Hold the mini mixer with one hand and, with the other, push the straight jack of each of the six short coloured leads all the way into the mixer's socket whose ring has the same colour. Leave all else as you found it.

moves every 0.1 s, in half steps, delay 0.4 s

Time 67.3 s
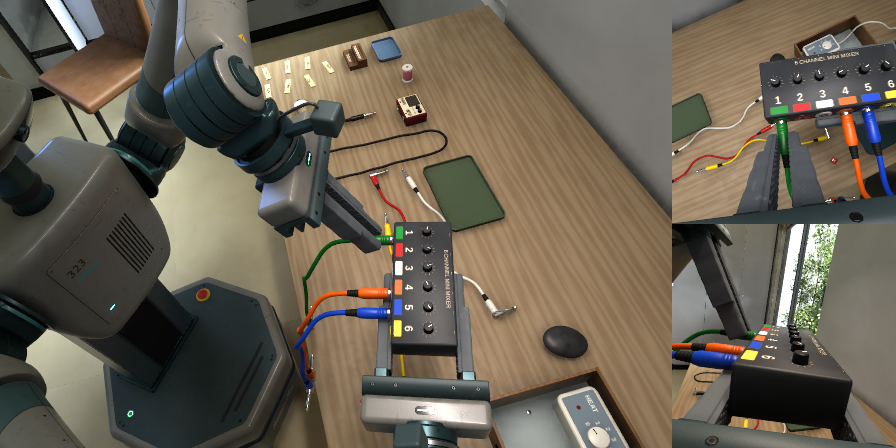C554 R511630321510499599599499490070e421650249 L497626333547588496490501400012e446570419

hold
hold
hold
hold
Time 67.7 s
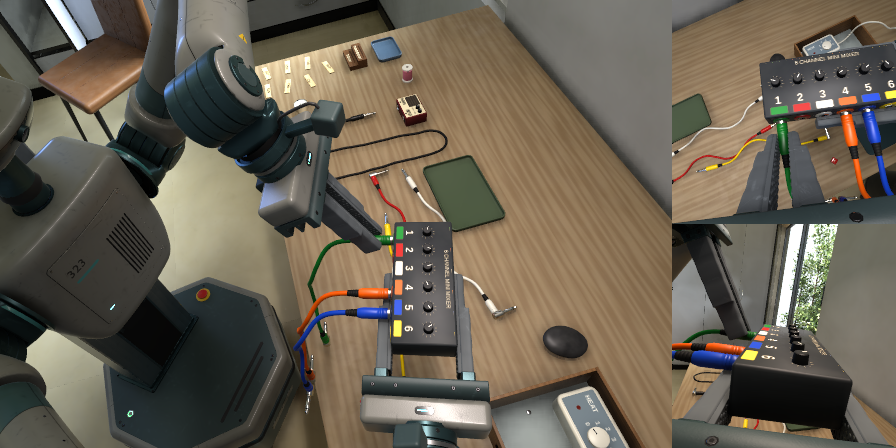C554 R511630321510499599599499490070e421650248 L497626333547588496490501400012e446570419

hold
L499498504499496494500
L487498503499492496500
L479498502499490496500
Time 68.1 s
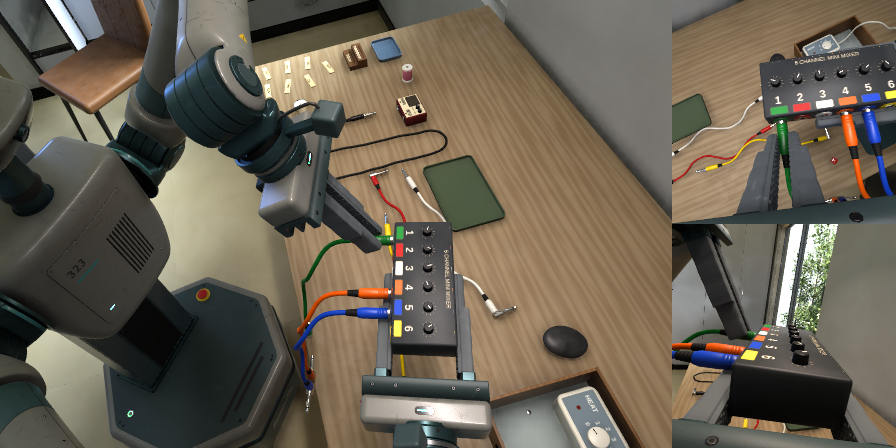C554 R511630321510499599599499490070e421650248 L497626333547588496490501400012e446570419

L477498501500492498510
L484498501500494498507
hold
hold
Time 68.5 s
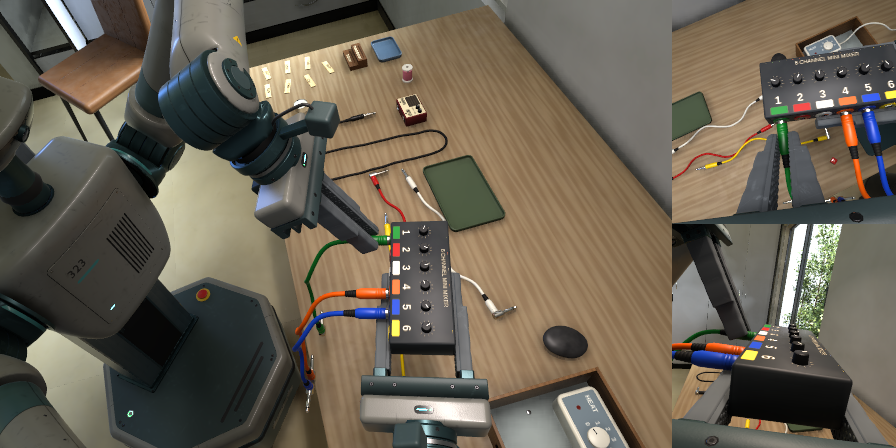C554 R510630321507499600600498493070e422650249 L495626333548588497494500400012e444569418

L495492503
L487464503
L476434509500498502500e476486497
L472434537500486502500
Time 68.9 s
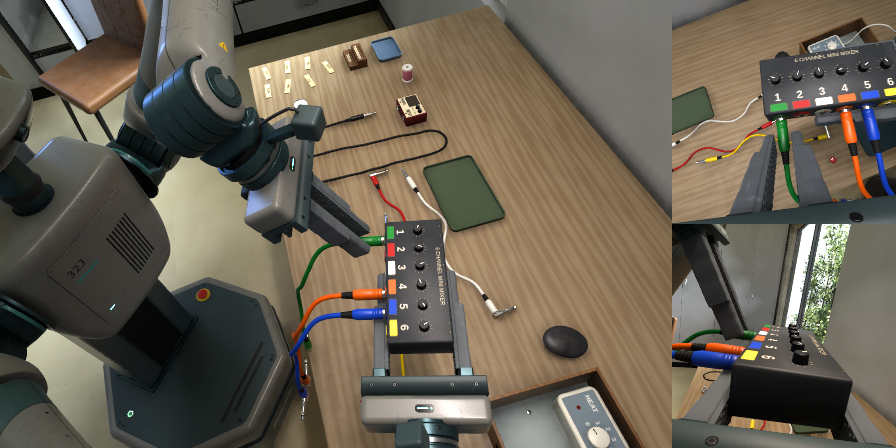C554 R509630321505499600600497495070e423650250 L493626333549587499497501400019e443569417

L471458567499472504503
L483504588501460506500e501498535
L494538595500454508500e524514540
L501564592500452508500
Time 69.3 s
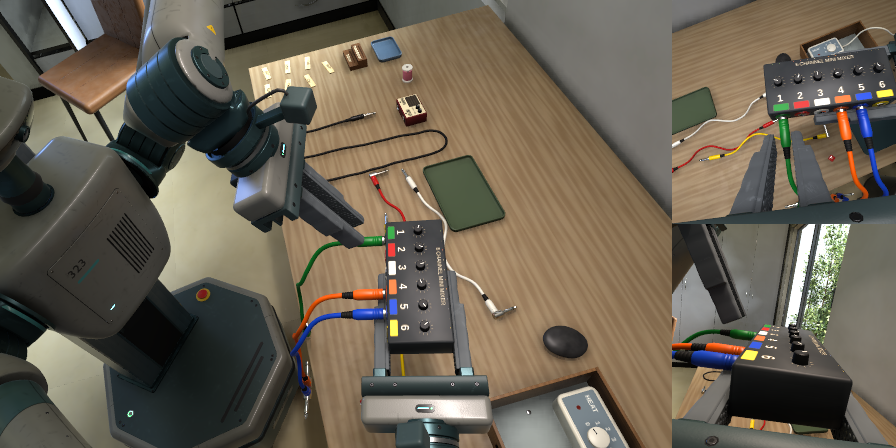C554 R509630321505499600600497495070e423650250 L490618335548588500499501400019e439566418

L504570589499452506500
L502570588499454506500e542528544
L500570588497454505500e546532545
L502572586496454507500e542530544
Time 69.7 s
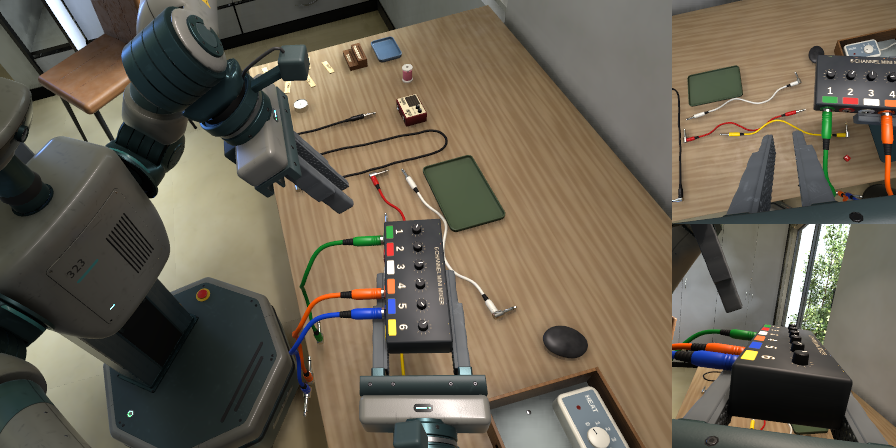C554 R509630321505499600600497495070e423650250 L489622350543590511524501403022e441567426

L504574585496452507500
L504576579497452505500e539534539
L505580573497452505500e549546539
L511586566495454505500
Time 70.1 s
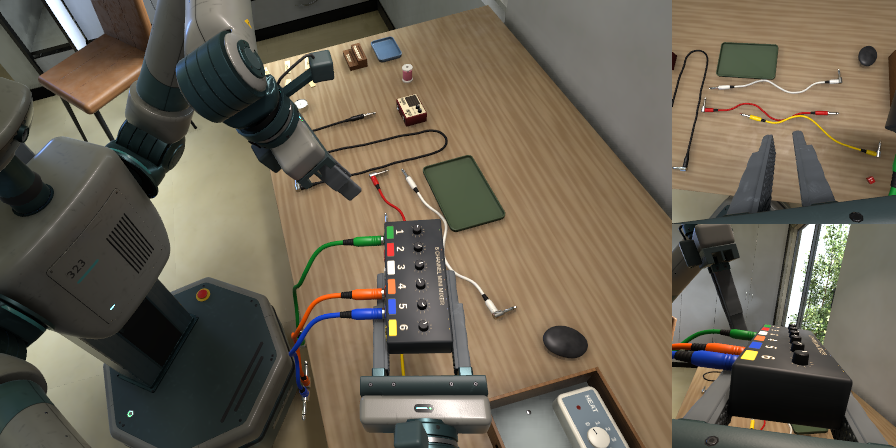C554 R509630321505499600600497495070e423650250 L489635365535591521550500414022e446571435

L514590558495454505500
L514594548495454505500
L516596540495454503500e550552513
L520598531493454503500e559564513
